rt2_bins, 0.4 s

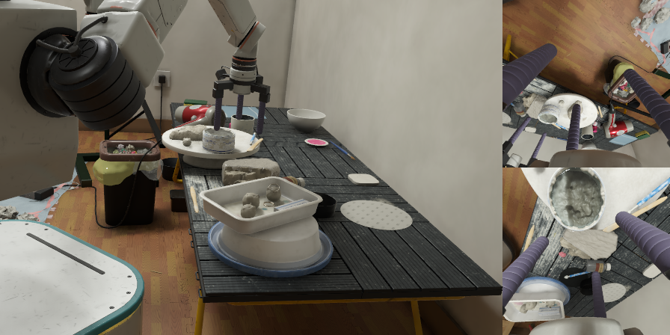R 724 -41 158, 8 6 -99, 81 58 10, 115. L 494 257 231, 0 0 -100, 0 100 0, 116. Camera -447 -851 529, 79 51 -33, 57 -82 9

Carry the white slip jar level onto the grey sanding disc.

0 132 174 130 117 143 127 2 128 128 128 128 128 128 0
